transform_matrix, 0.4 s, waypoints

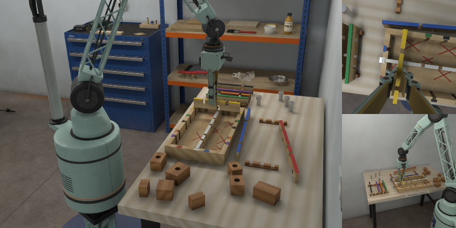R 501 -308 948, 1 0 -100, -90 -43 -1, 11. Base. Camera -787 -1360 1682, 62 65 -44, 71 -71 -4
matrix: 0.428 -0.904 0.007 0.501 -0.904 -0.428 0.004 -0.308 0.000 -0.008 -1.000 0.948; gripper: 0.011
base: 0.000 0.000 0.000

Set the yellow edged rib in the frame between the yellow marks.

matrix: 0.428 -0.904 0.020 0.501 -0.904 -0.428 0.001 -0.308 0.008 -0.018 -1.000 0.938; gripper: 0.000
